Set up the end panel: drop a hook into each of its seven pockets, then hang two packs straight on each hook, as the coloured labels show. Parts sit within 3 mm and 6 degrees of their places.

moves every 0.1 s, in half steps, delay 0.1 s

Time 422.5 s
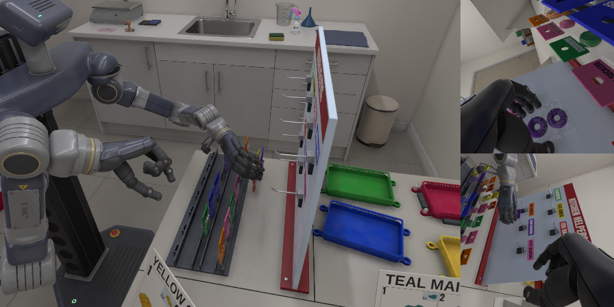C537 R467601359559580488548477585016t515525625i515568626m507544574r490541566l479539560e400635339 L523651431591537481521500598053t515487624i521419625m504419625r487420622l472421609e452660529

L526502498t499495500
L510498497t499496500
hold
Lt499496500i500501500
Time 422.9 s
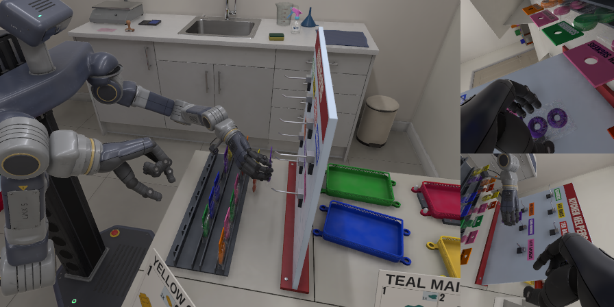C537 R467602359559580488548477585016t515525625i515568626m507544574r490541566l479539560e400635339 L528652431591537481521500598053t515487624i521420625m504419625r487420622l473421609e453658529

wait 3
Lt499495500i500502500
hold
hold
L508500498503500501500
L520502495
L522504496
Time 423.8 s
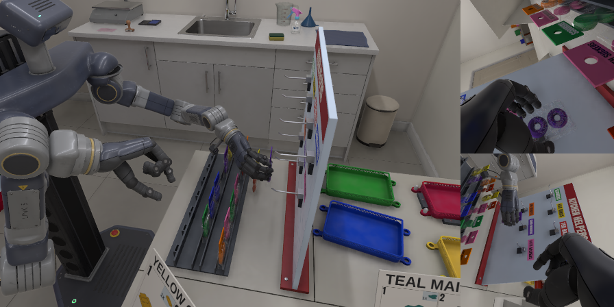C537 R467601359559580488548477585016t515525625i515568626m507544574r490541566l479539560e400635339 L529652431591538481521499598053t515487625i521419626m504419625r487420622l473421609e454657528

L521506497
L521506497
L525506497r501501499l499501500
L529502495
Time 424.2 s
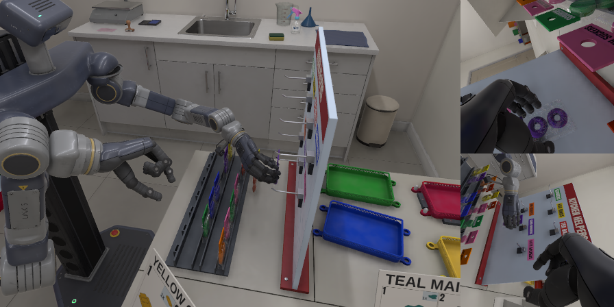C537 R467601359559580488548477585016t515525625i515568626m507544574r490541566l479539560e400635339 L534653429591538482521499598053t515487625i521419626m504419625r487420622l473421609e455655526

L531500496
L527498496r500500501
L521498497
L513500498500500500500
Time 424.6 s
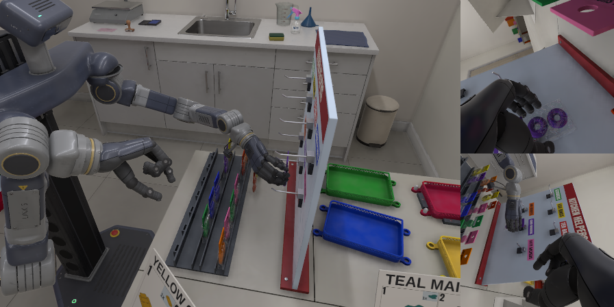C537 R467602359559580488548477585016t515525625i515568626m507544574r490541566l479539560e400635339 L541654428591538481521499598053t515487625i521420626m504419625r488420621l472422609e458652523

L503504501
Lr500501499l501500500
hold
hold
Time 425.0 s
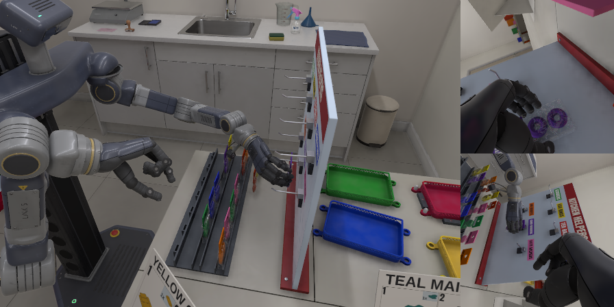C537 R467601359559580488548477585016t515525625i515568626m507544574r490541566l479539560e400635339 L543655428591538482521498598053t515487625i521419626m504419625r488420622l472421609e458651522

Lt499498500i500501500
Lt501500500i500501500m500501500r500500501l499500500
Lt500501500i500498500m500498500r500498501l499499500
Lt500503500i500497500m500497500r500497500l499497500
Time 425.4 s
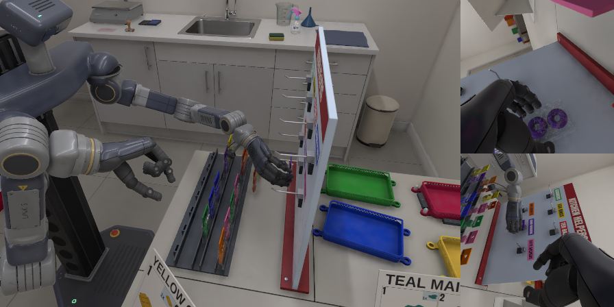C537 R467601359559580488548477585016t515525625i515568626m507544574r490541566l479539560e400635339 L543655428591538482521498598054t516488625i521419626m504419625r488420622l472421609e458651522

Lt500504500i500495500m500495500r500496500l500496500
Lm500497500r500495500l500495500
Lt500502500m500498500r500496500l501493500
hold
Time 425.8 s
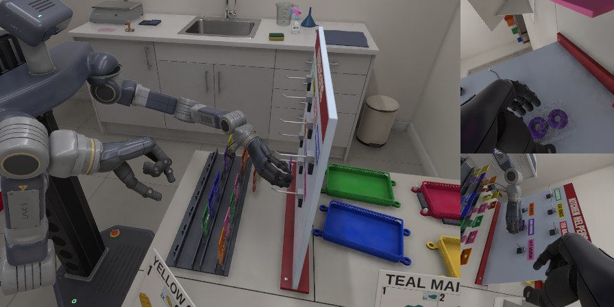C537 R467601359559580488548477585016t515525625i515568626m507544574r490541566l479539560e400635339 L543655428591538482521498598062t515492625i521415626m504415625r488415622l472416609e458651522

L489500505
L475500508
L456498510
L440496514e483520528
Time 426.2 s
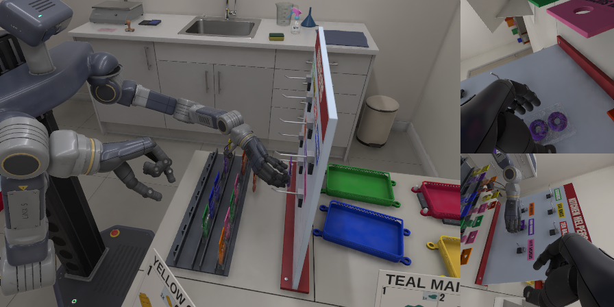C537 R467602359559580488548477585016t515525625i515568626m507544574r490541566l479539560e400635339 L539655428591538481521498598063t515492625i521414626m504415625r488413622l473411609e457653523

L423500511e477530527
L407502505
L397504494
L395504485
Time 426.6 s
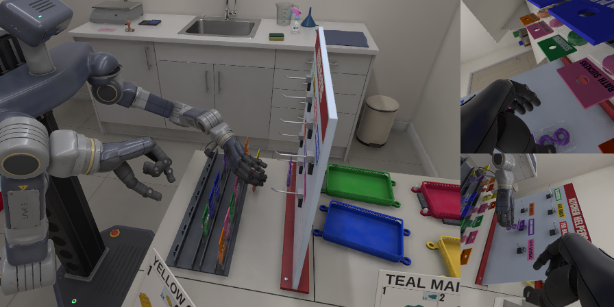C537 R467601359559580488548477585016t515525625i515568626m507544574r490541566l479539560e400635339 L521655430591538481521499598063t515492625i521414626m504415625r488413622l473411609e452660529

L393506476
L394506474
L395506476498500501500
L395506476
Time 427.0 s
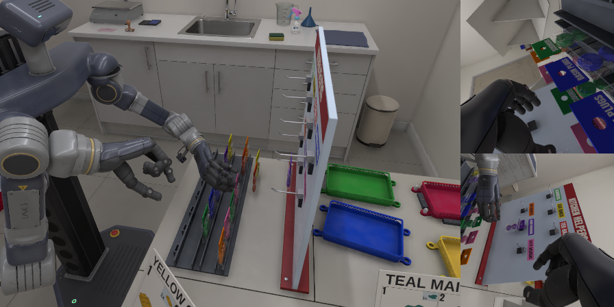C537 R467601359559580488548477585016t515525625i515568626m507544574r490541566l479539560e400635339 L498657424591538481521499598063t515492625i521414626m504415625r488413622l473411609e445670525

L397514472
L403526465
L420544459499500498500
L443564452497500499500
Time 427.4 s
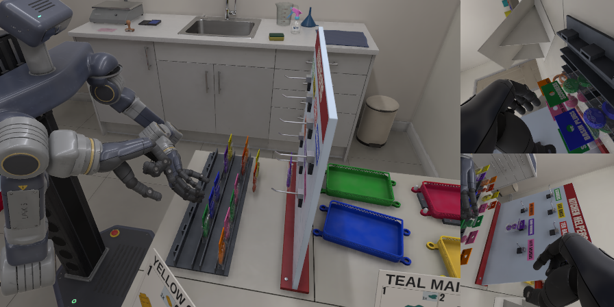C537 R467601359559580488548477585016t515525625i515568626m507544574r490541566l479539560e400635339 L477661417591538481521499598063t515492625i521414626m504415625r488413622l473411609e437679518

L465576450
L482576453
L499560465
L513538480
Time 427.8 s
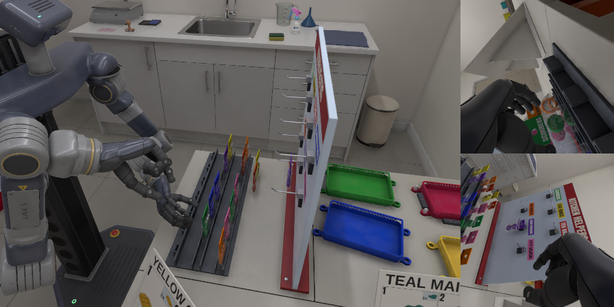C537 R467601359559580488548477585016t515525625i515568626m507544574r490541566l479539560e400635339 L470677406591538481520500598063t515492625i521414626m504415625r488413622l473411609e428685513

L516518492
hold
L501498502
hold
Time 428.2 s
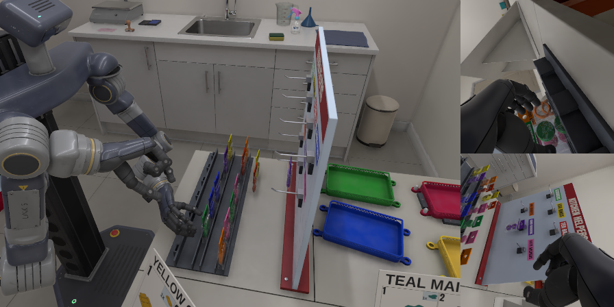C537 R467601359559580488548477585016t515525625i515568626m507544574r490541566l479539560e400635339 L473681404591538481521500598063t515492625i521414626m504415625r488413622l473411609e427686512

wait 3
L501498502
hold
L499498503
hold
hold
L507502501
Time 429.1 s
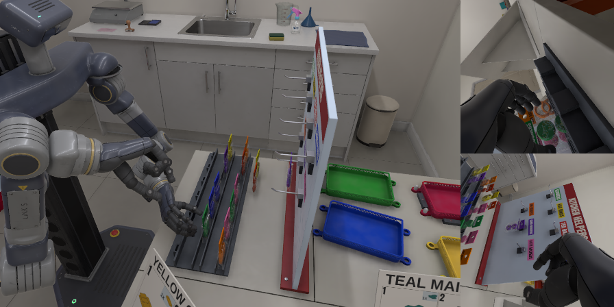C537 R467601359559580488548477585016t515525625i515568626m507544574r490541566l479539560e400635339 L473681404591538481521500598063t515492625i521414626m504415625r488413622l473411609e427685512

L516506501
L521508498499498498500
L521508497
L517506498
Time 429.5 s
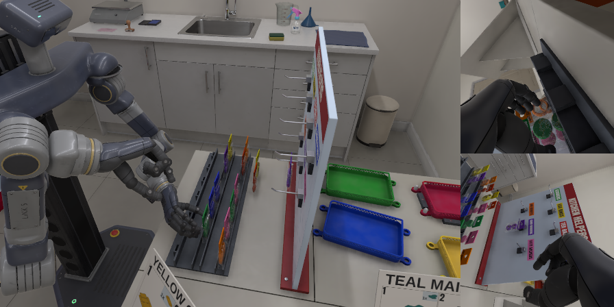C537 R467601359559580488548477585016t515525625i515568626m507544574r490541566l479539560e400635339 L476682404591537481520500598063t515492625i521414626m504415625r488413622l473411609e428685512

L513504500
L509502500
L503500501
hold
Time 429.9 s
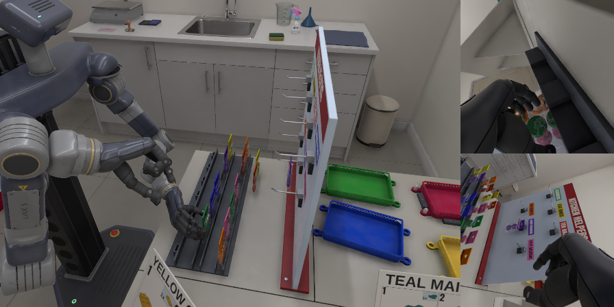C537 R467601359559580488548477585016t515525625i515568626m507544574r490541566l479539560e400635339 L480683404591537482520500598063t515492625i521414626m504415625r488413622l473411609e429684511

hold
hold
Lt500497500i500503500m500504501r500503500l500506500
Lt500496500i500504500m500505501r500504500
Lt500496500i500504500m500504500r500504500
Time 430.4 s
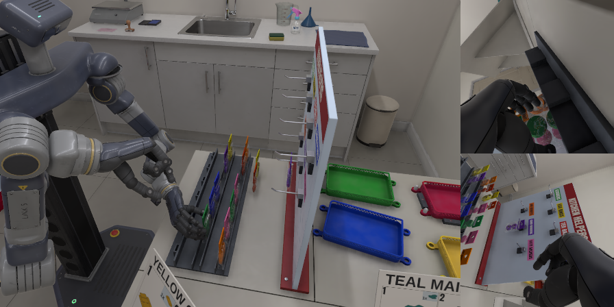C537 R467601359559580488548477585016t515525625i515568626m507544574r490541566l479539560e400635339 L480683403591537481520500598060t515491625i521416626m504417625r488415622l473415609e429684512

Lt499500500i500500499m500501500r500504500
Lt500495500i500502500m500502500
Lt500493500i500503500m500502500
L498496501t500493499r500505500l500505500e510492502
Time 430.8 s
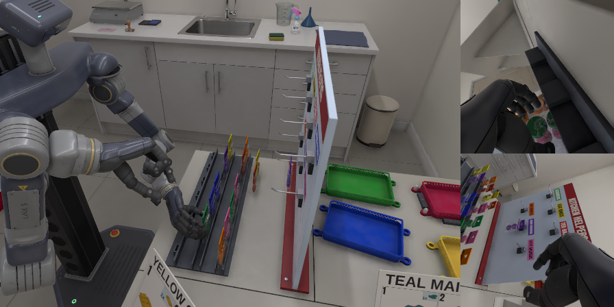C537 R467601359559580488548477585016t515525625i515568626m507544574r490541566l479539560e400635339 L480683403591537481520500598054t515488625i521418625m504419626r488419622l473417609e429684512

L498480501t500493499i500504500m500504499r500506499l500506500e518488500
L499462503r500502499
L497448504
L499438503t498495500i500501500m500502500
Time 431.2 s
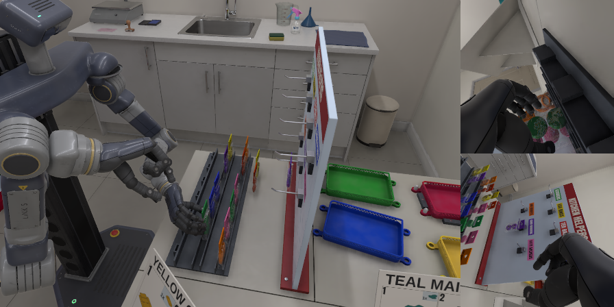C537 R467602359559580488548477585016t515525625i515568626m507544574r490541566l479539560e400635339 L480680403591537481520501598052t516488624i521420625m504421625r488421622l473422609e432682511

L498424501t498497500
L499410503m500501500
L504402513t498497500
L513402527t499498500i501500500
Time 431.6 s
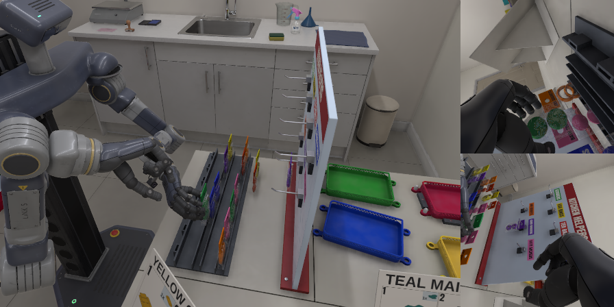C537 R467602359559580488548477585016t515525625i515568626m507544574r490541566l479539560e400635339 L480661404591537481520500598053t515488625i521420625m504421625r488421621l473422609e441676507

L530414548
L543430566
L549444578t499497500i499500500e522470558
L552452584t499496500i499501500
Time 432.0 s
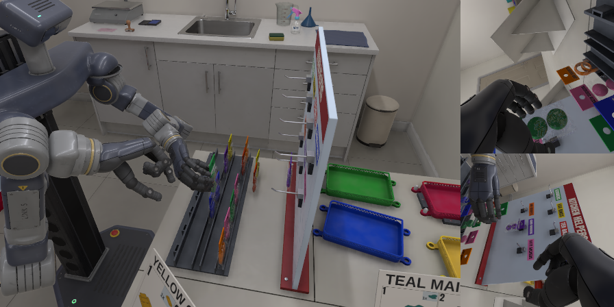C537 R467601359559580488548477585016t515525625i515568626m507544574r490541566l479539560e400635339 L487644415591537481520501598054t515489625i522420626m504421625r488421621l473422609e449667511

L555456585500500500500t499495500
L554458583
L554458583
L554458583
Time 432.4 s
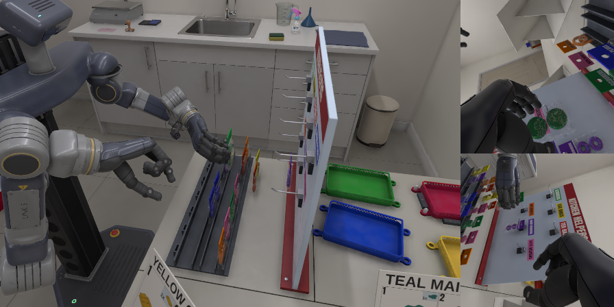C537 R467601359559580488548477585016t515525625i515568626m507544574r490541566l479539560e400635339 L499634433591537481520500598053t515488625i521420626m504421625r488421621l473422609e451662525

L555458585t499497500
L555458585
L554458583
L554458583t499496499
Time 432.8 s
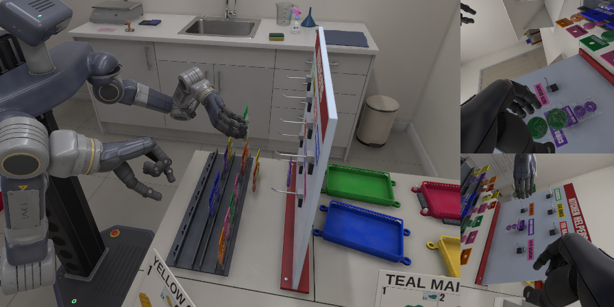C537 R467601359559580488548477585016t515525625i515568626m507544574r490541566l479539560e400635339 L510626449591537481520501598053t515489625i521420626m504421625r488421621l473422609e451657536

L552458584t499495499
L552458584
L554458583t499496500
L554458578t499497500
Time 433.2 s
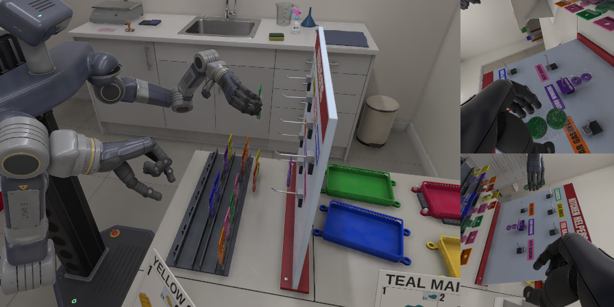C537 R467601359559580488548477585016t515525625i515568626m507544574r490541566l479539560e400635339 L523616469591537481520501598053t515488624i521420626m504421625r488421621l473422609e450651544

L551466564t499498500
L549474545i501500500
L541486520502498499500
L532494502e511480495
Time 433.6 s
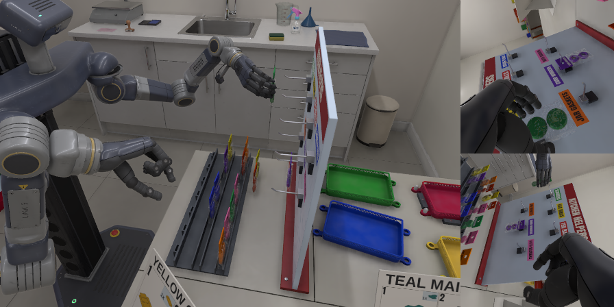C537 R467601360559580488548477585016t515525625i515568626m507544574r490541566l479539560e400635339 L535609481591537481520501598054t515489624i521420626m504421625r488421621l473422609e452644546

L516498497
L504498498500500500500i499500500
L498500501t499497500
hold
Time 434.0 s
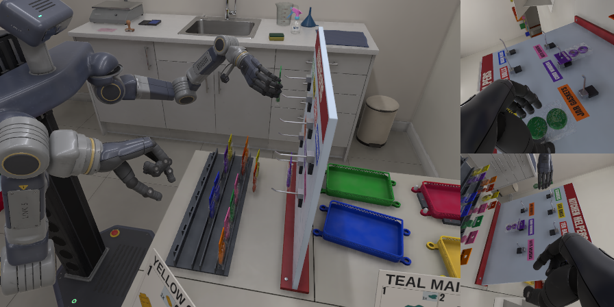C537 R467601360559580488548477585016t515525625i515568626m507544574r490541566l479539560e400635339 L538609481591537481520500598054t515489624i521420626m504421625r488421621l473422609e454641545

Li500501500
Lt499495500
hold
L496500500t499496500
hold
Lt499497500
L498498501
Lt499497500
L504498498
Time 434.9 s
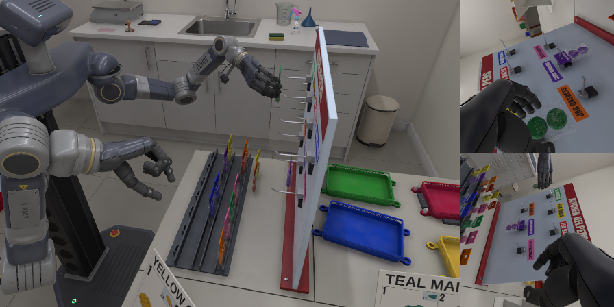C537 R467601360559580488548477585016t515525625i515568626m507544574r490541566l479539560e400635339 L538610481591537481520500598053t515489625i521420626m504421625r488421621l473422609e454641545

L515500495504500500500
L522502494t499496500
L522506494
L521508497
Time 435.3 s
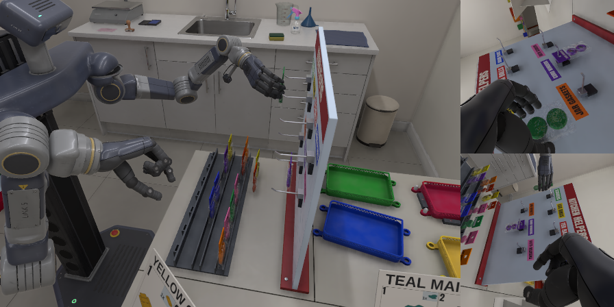C537 R467601360559580488548477585016t515525625i515568626m507544574r490541566l479539560e400635339 L541610480591538482520498598053t515489625i521420626m504421625r488421621l473422609e455640543

L522506496
L527502496
L530500494
L529500495
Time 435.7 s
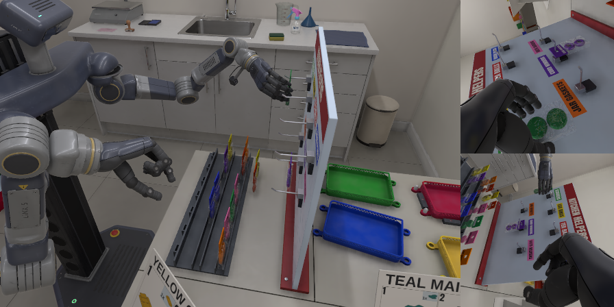C537 R467601360559580488548477585016t515525625i515568626m507544574r490541566l479539560e400635339 L547612479591538482520498598053t515488625i521420626m504421625r488421621l473422609e457639540

L525500497
L518500496
L506502499
L498502501
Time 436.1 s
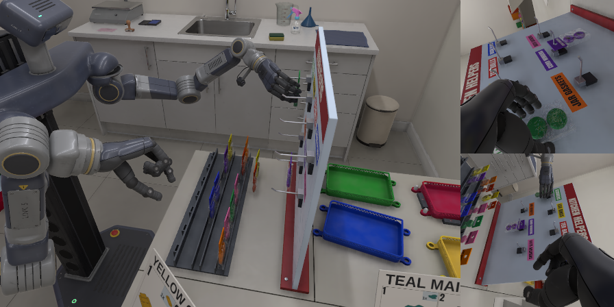C537 R467601359559580488548477585016t515525625i515568626m507544574r490541566l479539560e400635339 L552612477591538482520498598053t515488625i521420626m504421625r488421621l473422609e459636537

hold
L498500501
hold
hold
Lt499498500
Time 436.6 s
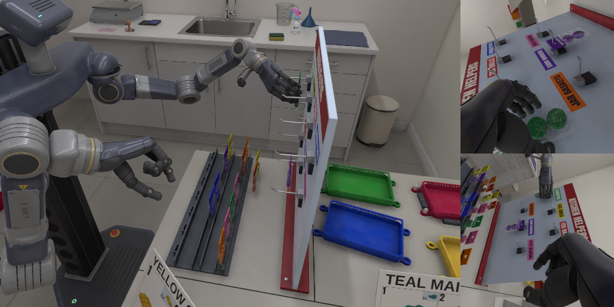C537 R467601360559580488548477585016t515525625i515568626m507544574r490541566l479539560e400635339 L553613477591538482520498598053t515489625i521420626m504421625r488421621l473422609e459637537

Lt501500500i501500500m500501500l501500500
Lt500502500i500498500m500498500r500498500l500498500
Lt500503500i500497500m500497500r500497500l500497500
Lt500504500i499495500m500495500r500495500l500496500
Lt500502500i500496500m500495500r500494500l500493500
Ll500494501
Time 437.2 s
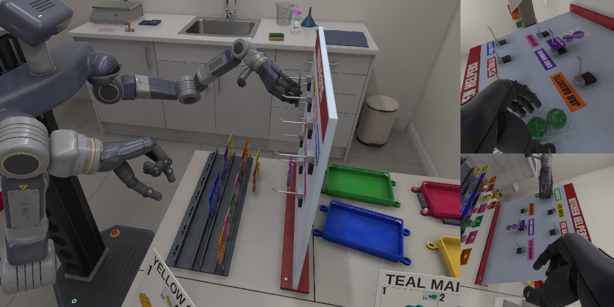C537 R467601359559580488548477585016t515525625i515568626m507544574r490541566l479539560e400635339 L553613477591538482520498598059t515492625i521417626m504418625r488418621l473419609e459637537

Ll500497501
L488498503l500499500
L474498506l500498500
L456500510
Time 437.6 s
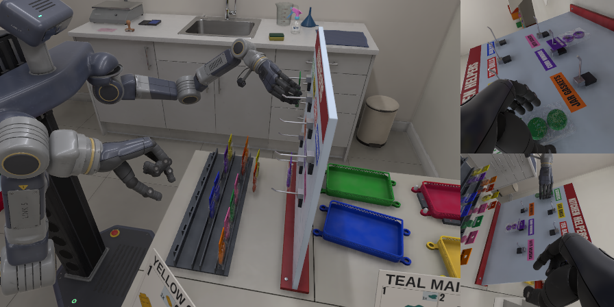C537 R467601359559580488548477585016t515525625i515568626m507544574r490541566l479539560e400635339 L553613477591538482520498598063t515492625i521415626m504414625r488414621l473413610e459637537

L443500515e478522533
L428506508
L415520495l500499500
L414536475
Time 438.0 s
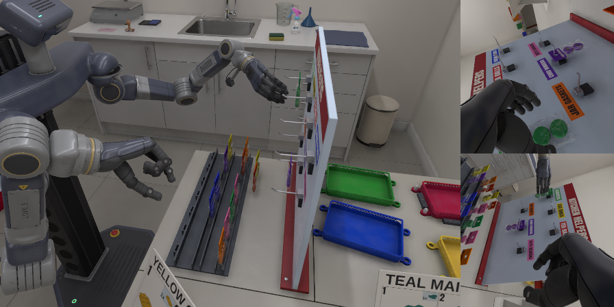C537 R467601359559580488548477585016t515525625i515568626m507544574r490541566l479539560e400635339 L543613479591537482520498598063t515492625i521415626m504414625r488414621l473411609e454642544

L422550458
L429556450
L430558447l499498499
L428558448498502501500e471552490
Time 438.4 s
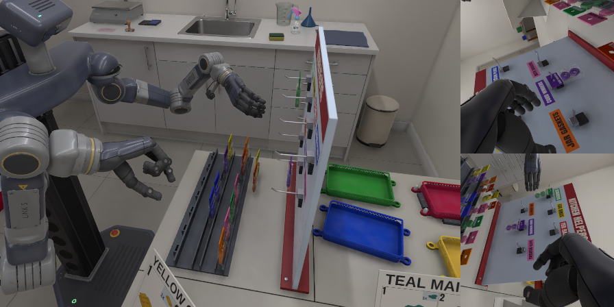C537 R467601359559580488548477585016t515525625i515568626m507544574r490541566l479539560e400635339 L524623471591537482520498598063t515492625i521415626m504414625r488414621l473411609e447655545

L427558446e469550486
L430558447
L430558447
L430560447l499497499
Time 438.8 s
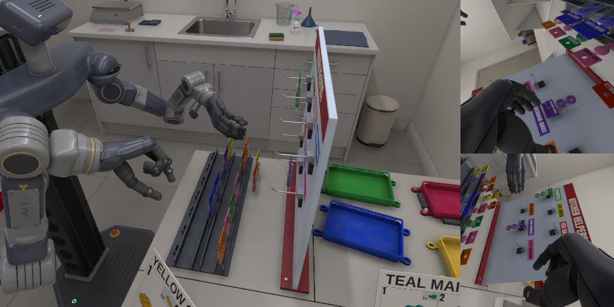C537 R467601360559580488548477585016t515525625i515568626m507544574r490541566l479539560e400635339 L510635461591538482520499598063t515492625i521414626m504414625r488414621l473413610e440666542

L429560446498500501500
L428558448
L428558448
L432560446
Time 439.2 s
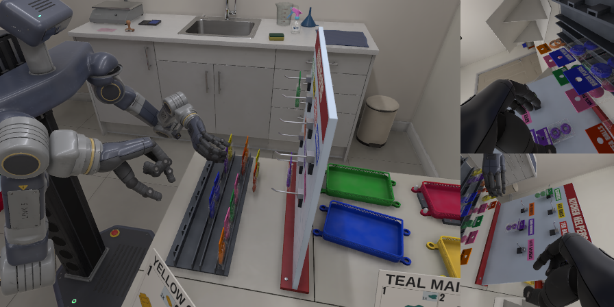C537 R467601359559580488548477585016t515525625i515568626m507544574r490541566l479539560e400635339 L495648449591538481520500598063t515492625i521414626m504414625r488414621l473412610e431678534

L434562447
L441566447
L451572446497500499500
L467574447
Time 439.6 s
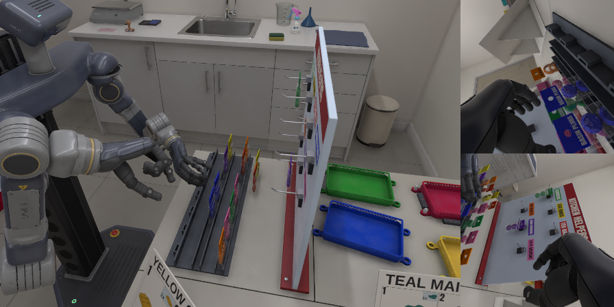C537 R467601359559580488548477585016t515525625i515568626m507544574r490541566l479539560e400635339 L479664435591538482520500598063t515492625i521414626m504414625r488414621l473412610e416689525

L481570451
L498556463
L513536480
L516516492
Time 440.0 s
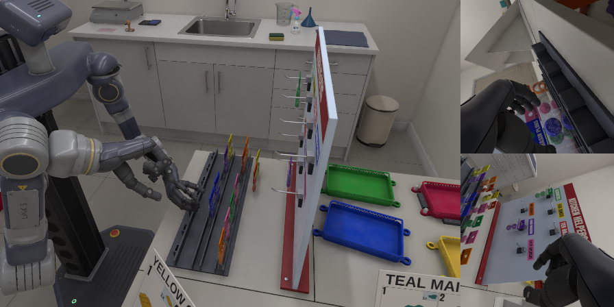C537 R467601359559580488548477585016t515525625i515568626m507544574r490541566l479539560e400635339 L475678424591537481520500598063t515492625i521414626m504414625r488414621l473412610e404693519

L508504498
hold
hold
hold
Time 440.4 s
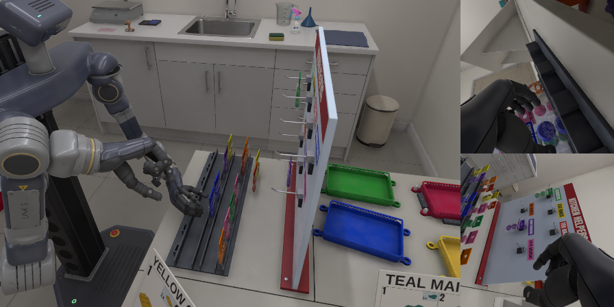C537 R467601359559580488548477585016t515525625i515568626m507544574r490541566l479539560e400635339 L477681423591537481520500598063t515492625i521414626m504414625r488414621l473412610e406692520

hold
L500498504
hold
hold
hold
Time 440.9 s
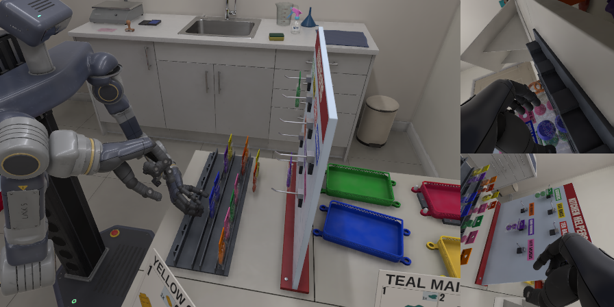C537 R467601359559580488548477585016t515525625i515568626m507544574r490541566l479539560e400635339 L477681423591537481520500598063t515492625i521414626m504414625r488414621l473412610e406692520

L507504501
L517506498
L521508498
L521508498
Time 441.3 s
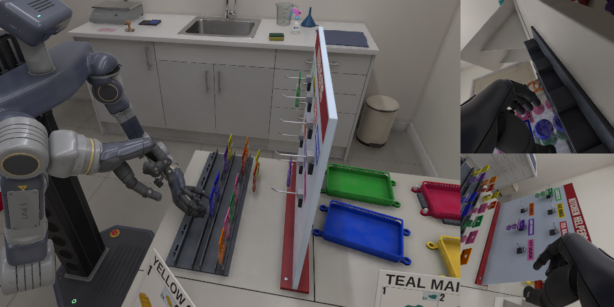C537 R467601359559580488548477585016t515525625i515568626m507544574r490541566l479539560e400635339 L480682423591537481520500598063t515492625i521414626m504414625r488414621l473412610e408692520

L519508498
L514504497
L507502501
hold
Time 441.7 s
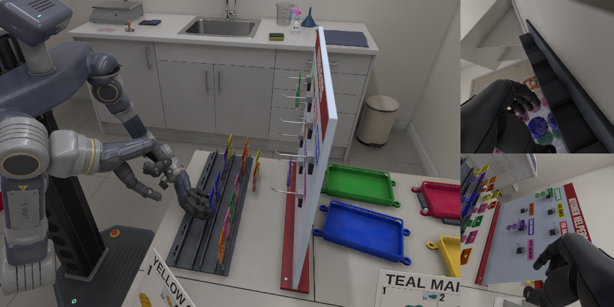C537 R467601359559580488548477585016t515525625i515568626m507544574r490541566l479539560e400635339 L484683422591537481520501598063t515492625i521414626m504414625r488414621l473412610e412691521

hold
hold
Lt500497500i500504500m500505500r500505500l500502500
Ll500502500
